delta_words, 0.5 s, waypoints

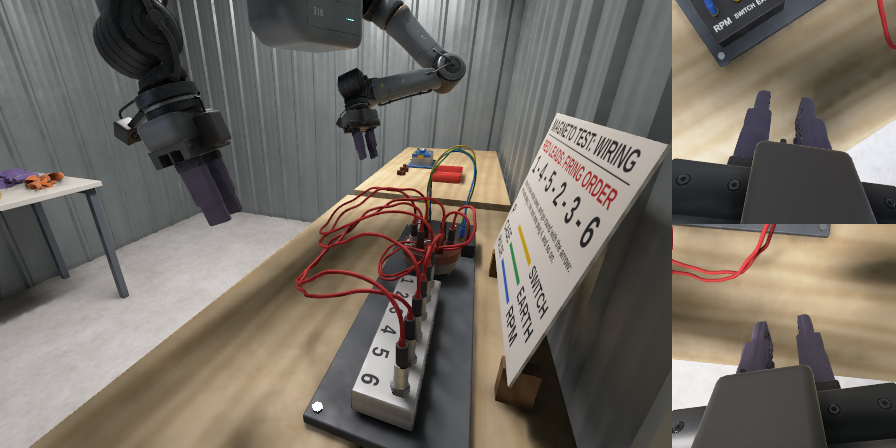R -150 139 387, 31 95 -4, -13 0 -99, 25. L 88 162 897, 20 88 -43, -91 0 -42, 25. Base. Camera 396, -1 39 92, 100 2 0

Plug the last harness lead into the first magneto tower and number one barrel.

done
